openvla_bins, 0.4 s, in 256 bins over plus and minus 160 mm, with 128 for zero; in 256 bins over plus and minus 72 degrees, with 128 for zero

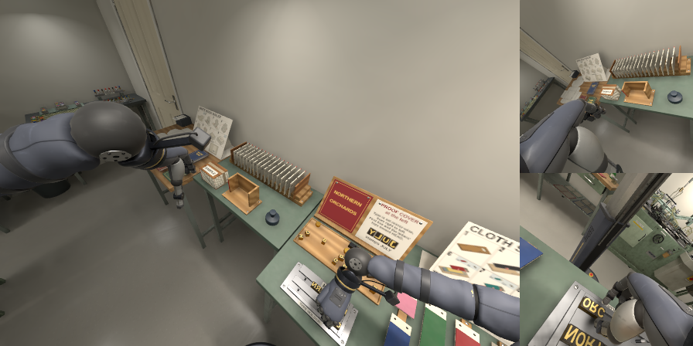R 224 460 559, 0 76 65, -68 48 -56, 14, tips 15 26 124, 15 67 126, 6 44 66, -10 41 58, -21 40 53. L -182 29 426, 0 76 64, 10 64 -76, 96, tips 15 12 123, 21 -106 124, 4 -106 125, -13 -107 122, -28 -104 102. Base. Camera 1617, 0 -76 -65

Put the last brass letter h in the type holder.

125 105 140 128 136 135 37 128 128 128 128 128 128 128 128 130 128 128 132 128 128 129 128 128 128 128 128 128 255 128 128 128 128 128 128 128 128 128 128 128 128 128 128 128 128 128 128
